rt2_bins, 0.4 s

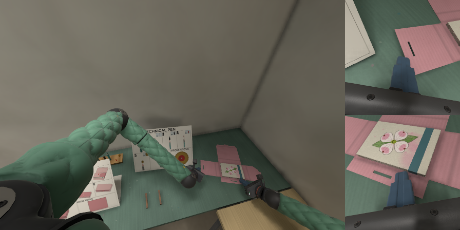R 662 -273 16, 57 53 -63, 68 -73 0, 0. L 641 10 38, 74 -22 -64, -28 -96 0, 0. Base. Camera 141 25 910, 73 25 -64, 33 -94 0

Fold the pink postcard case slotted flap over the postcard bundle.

0 128 128 128 128 128 128 255 129 124 112 128 128 128 255 128 128 128
